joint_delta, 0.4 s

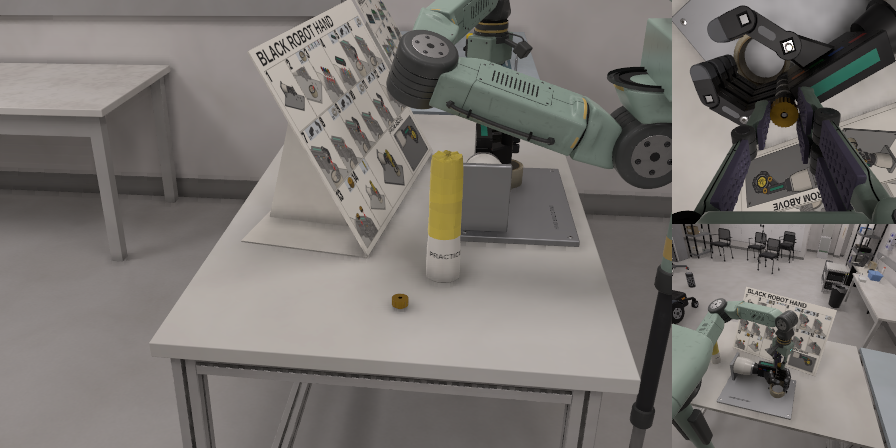R joints -6 106 68 114 66 102 99, 455 -329 175, 0 0 -100, 55 84 0, 24. Torso joints 620. Base. Camera 512 1155 609, 15 -89 -43, -99 -16 -2

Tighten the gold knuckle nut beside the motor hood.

R499502501499500498710476 B500500500
